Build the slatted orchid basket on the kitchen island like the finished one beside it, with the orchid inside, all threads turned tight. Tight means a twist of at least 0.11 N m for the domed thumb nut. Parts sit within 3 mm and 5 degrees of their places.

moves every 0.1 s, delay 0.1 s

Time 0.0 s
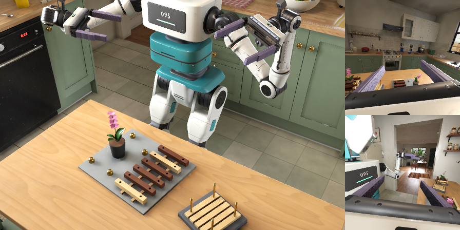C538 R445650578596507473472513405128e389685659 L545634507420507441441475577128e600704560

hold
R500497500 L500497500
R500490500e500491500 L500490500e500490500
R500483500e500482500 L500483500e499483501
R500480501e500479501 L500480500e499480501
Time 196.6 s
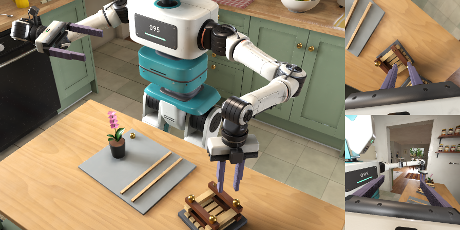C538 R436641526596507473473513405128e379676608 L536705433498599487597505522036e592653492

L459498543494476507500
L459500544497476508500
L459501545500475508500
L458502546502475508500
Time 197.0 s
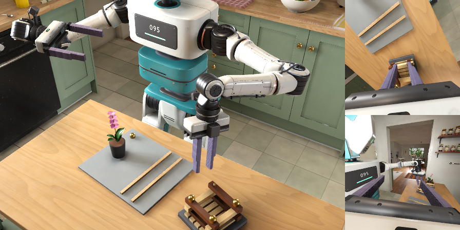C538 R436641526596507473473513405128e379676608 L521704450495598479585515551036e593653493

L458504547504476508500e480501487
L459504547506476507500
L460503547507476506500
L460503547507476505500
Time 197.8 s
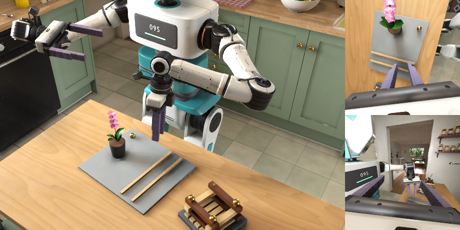C538 R436641526596507473473513405128e379676608 L485707490493599489526512596036e564657480

L461506547507475499500e445495496
L463508545506476499500e444494502
L465511542505477498500e447499506
L472517534504482498500e458509508
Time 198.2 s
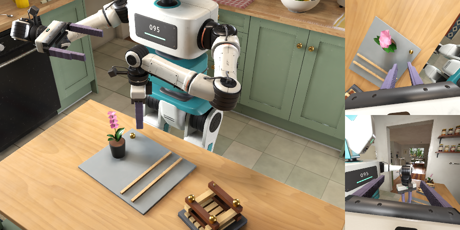C538 R436641526596507473473513405128e379676608 L467711512498600498486502599036e534656479

L481524522503488499500e475515507
L490525511501493500500e487512505
L497520505500497500500e497510502
L499512501
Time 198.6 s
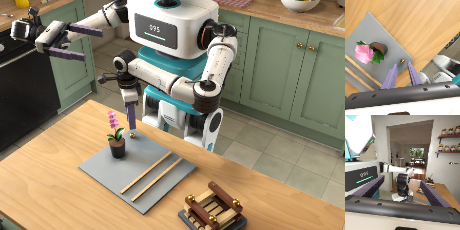C538 R436641526596507473473513405128e379676608 L462721518500600499474501596036e526661481

hold
hold
hold
hold
hold
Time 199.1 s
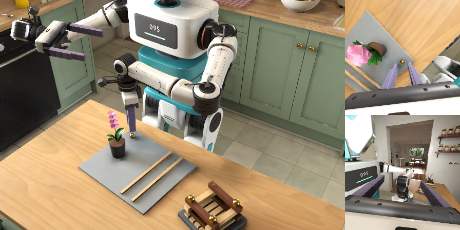C538 R436641526596507473473513405128e379676608 L462722518500600500474500596036e526662481

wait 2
L501507500
L501514500
L501521500
L500524499501500500500
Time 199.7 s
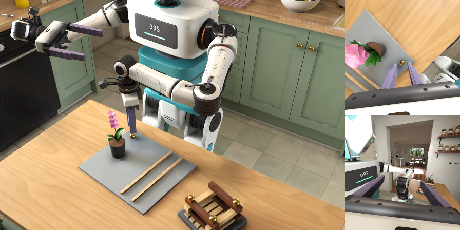C538 R436641526596507473473513405128e379676608 L462726518500600499474500596036e527665481

L500521499
L500515500
L500507500
hold
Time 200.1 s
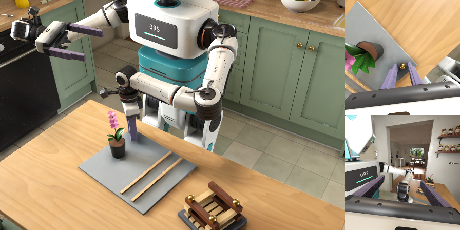C538 R436641526596507473473513405128e379676608 L462734518500600500474500596036e528668482

hold
L500500500500500500464
hold
hold
hold
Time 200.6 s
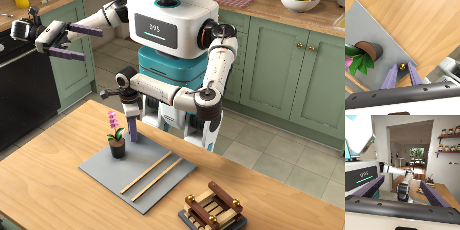C538 R436641526596507473473513405128e379676608 L462734518500600500474500596030e528668482

hold
hold
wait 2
L500491500
L501480499500498500500
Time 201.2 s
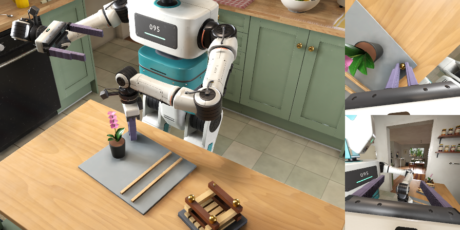C538 R436641526596507473473513405128e379676608 L462734518500600500474500596020e528668482

L506469492499491501500
L513463484498482502500
L522469475498472504500
L528478468498464505500
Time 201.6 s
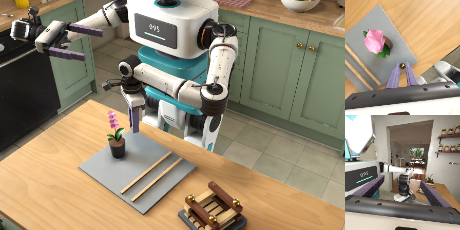C538 R436641526596507473473513405128e380676608 L467719512496600498450500587020e536661479

L531484464499460504500
L531487463499460504500
L531490463499460504500
L532490463499460504500
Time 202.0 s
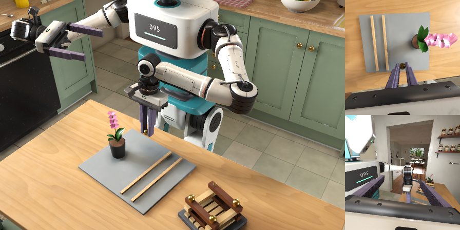C538 R436641526596507473473513405128e379676608 L481713496492599493410496543020e557659478

L532491464500460504500
L532491464500460504500
L532491463500460504500
L533492463500460504500e533491512
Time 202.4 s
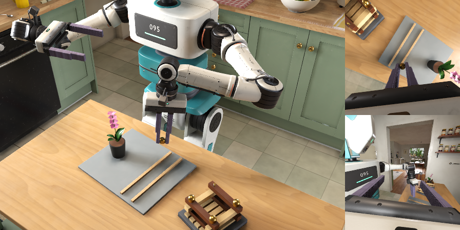C538 R436641526596507473473513405128e379676608 L495709480491599488402489484020e575657483

L533492463500460504500
L533491463500460505500
L533491463501460505500
L533492463502460504500
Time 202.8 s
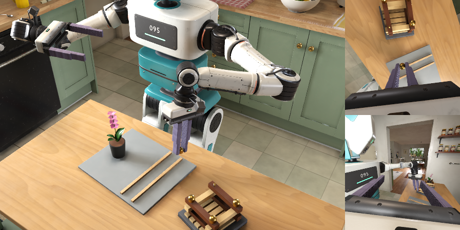C538 R436641526596507473473513405128e379676608 L510705464492598484430483431020e587654489

L533494464504460503500
L533496466505460503500
L532498468508462501500
L530502471510465500500
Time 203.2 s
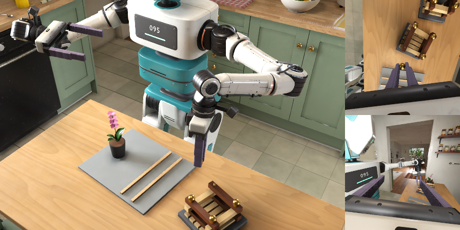C538 R436641526596507473473513405128e379676608 L524703449497599490482489402020e591654491

L524510477509472499500
L518518483506479498500
L509520491503489498500e497500498
L503517497501496499500
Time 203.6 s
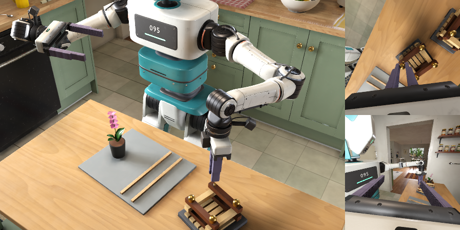C538 R436641526596507473473513405128e379676608 L532709442500600500514500401020e589655490

L500509499
hold
L500500500
hold
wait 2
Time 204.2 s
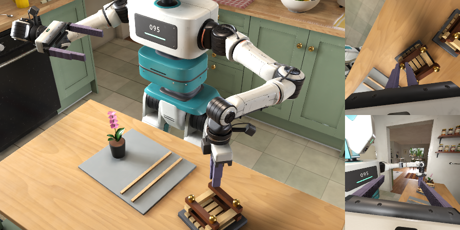C538 R436641526596507473473513405128e379676608 L532712441500600500515500401020e589654490

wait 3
L500501500
L500502500
L500503500
hold
L500502500
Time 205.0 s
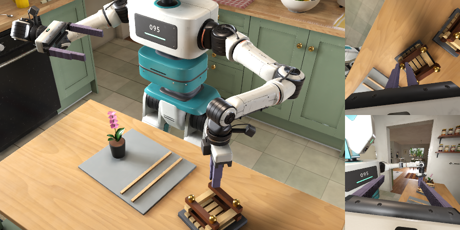C538 R436641526596507473473513405128e379676608 L532713441500600500515500401020e589655490

L500504500
L500506500
L500506500
hold
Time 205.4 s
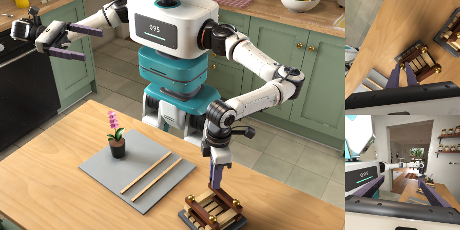C538 R436641526596507473473513405128e379676608 L532715441500600500515500401020e589655490

L500501500
hold
hold
L500501500500525500500
L500501500500550500500
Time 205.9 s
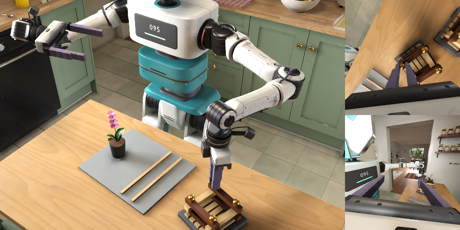C538 R436641526596507473473513405128e379676608 L532715442500600500501500400020e589655490

L500501500500559500500
L500501500500560500500
L500501500500560500500
L500501499500560501500
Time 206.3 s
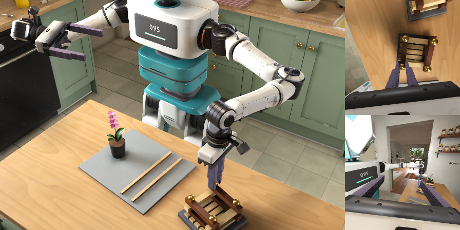C538 R436641526596507473473513405128e379676608 L532715442500600500423500436020e589656490

L500501499500560501500
L500501499500560500500
L499501499500560500500
L499501499500560500500e501495500
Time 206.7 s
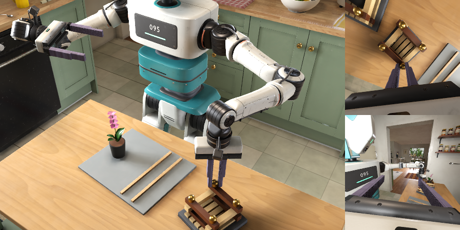C538 R436641526596507473473513405128e379676608 L533715442500600500402500521020e589656490

L499501499500560500500
L499501499500560501500
L499501499500560501500
L499501499500560500500
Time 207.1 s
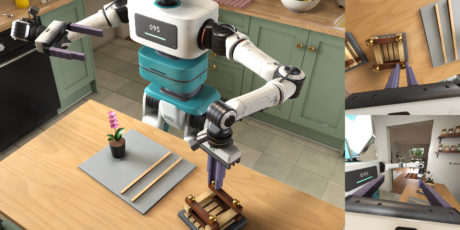C538 R436641526596507473473513405128e379676608 L533715442500600500455500589020e589655490

L498501500500561500500
L498501500500561500500
L498501500500560500500
L498501500500560500500
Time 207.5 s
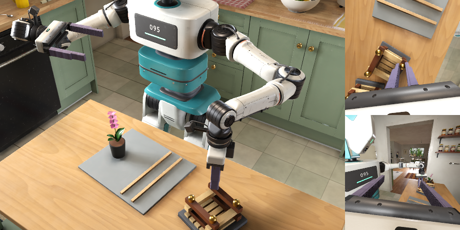C538 R436641526596507473473513405128e379676608 L533715441500600500532500595020e589655490

L498501500500560500500
L499501500500561500500
L499501500500561500500
L499501501500560500500
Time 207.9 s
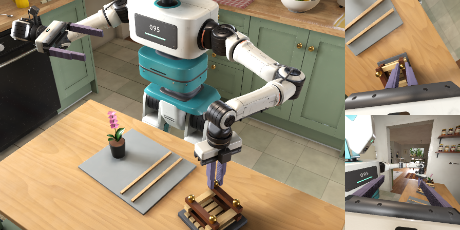C538 R436641526596507473473513405128e379676608 L533715441500600499597500523020e589655490

L499501501500560500500e501496500
L499501501501556500511
L499501501501535500500
L499501501500513500500
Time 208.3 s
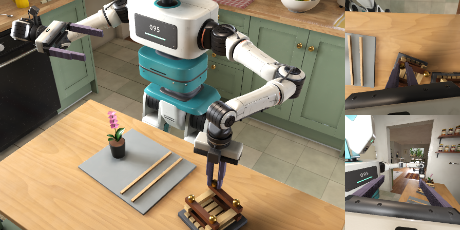C538 R436641526596507473473513405128e379676608 L532716442500600500587500451030e589655490

L500500500
hold
hold
hold
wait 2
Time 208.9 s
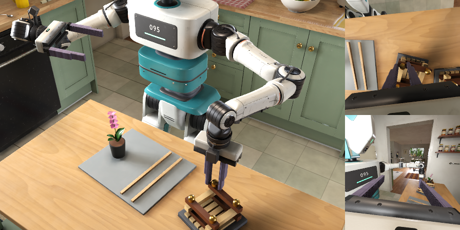C538 R436641526596507473473513405128e379676608 L532716442500600500586500450031e589655490

L500500500500475500500
L500500500500450500500
L500500500500441500500
L500500500500441500500
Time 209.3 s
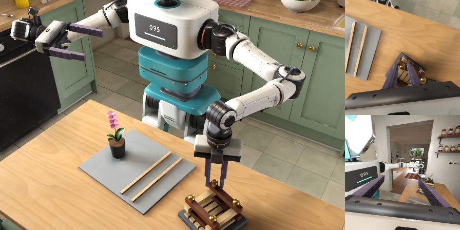C538 R436641526596507473473513405128e379676608 L532716441500600500600500506031e589655490

L500500500500440500500
L500500500500440500500
L500500500500440500500
L500500500500440500500
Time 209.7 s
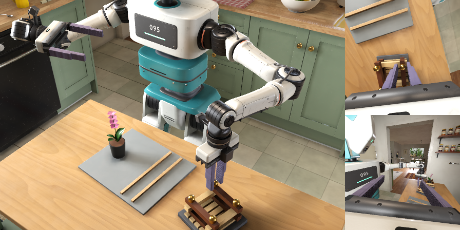C538 R436641526596507473473513405128e379676608 L532716442500600500558500581031e589656490

L500500500500440501500e501497500
L500500500500440501500
L500500500500440500500
L500500500500440500500
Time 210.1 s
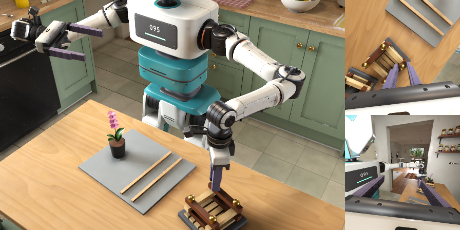C538 R436641526596507473473513405128e379676608 L532715442500600500483500599031e589655490

L499500500500440500500
L500500500500440500500
L500501500500440500500
L500500500500440500500
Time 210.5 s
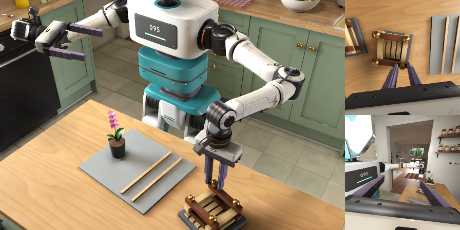C538 R436641526596507473473513405128e379676608 L532716441500600500408500538031e589656490

L500500500500440500500
L500500500500440500500e501496500
L500500500500440500500
L500499500500440500500
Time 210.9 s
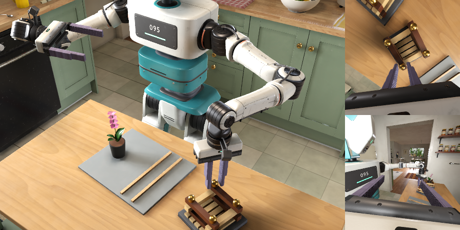C538 R436641526596507473473513405128e379676608 L532715441500600500413500452031e589655490

L500500500500440500500
L500500500500440500500
L500500500500440500500
L500501500500444500469
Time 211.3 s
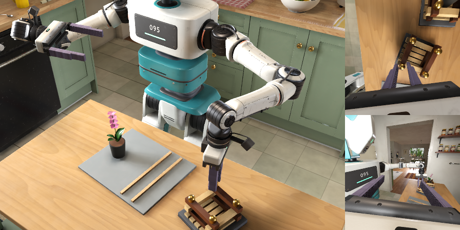C538 R436641526596507473473513405128e379676608 L532715441500600500484500401031e589655490

L500500500500465500500
L500500500500487500500
hold
hold
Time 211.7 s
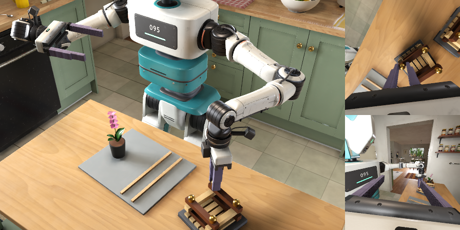C538 R436641526596507473473513405128e379676608 L532716441500600499515500401020e589656490

hold
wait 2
L500500500500525500500
L500500500500550500500
L500500500500559500500
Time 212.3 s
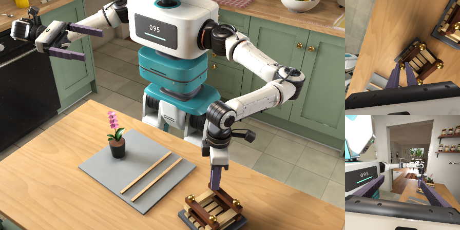C538 R436641526596507473473513405128e379676608 L532716442500600500479500402019e589656490

L500500500500560500500
L500500500500560500500e499497499
L500500500500560500500
L500500500500560500500
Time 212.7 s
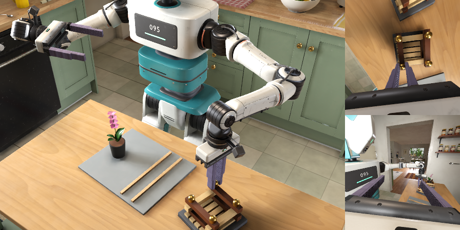C538 R436641526596507473473513405128e379676608 L532716442500600500416500446019e589656490

L499500499500560500500
L499500499500560500500
L499500499500560500500
L499500499499560500500
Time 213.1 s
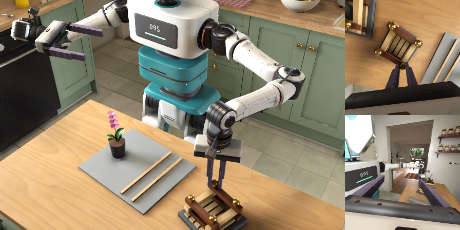C538 R436641526596507473473513405128e380676608 L533716442500600500409500542019e589656490

L499500499499560500500
L499500500500560500500
L499500500500560500500e501496500
L499500500500560500500
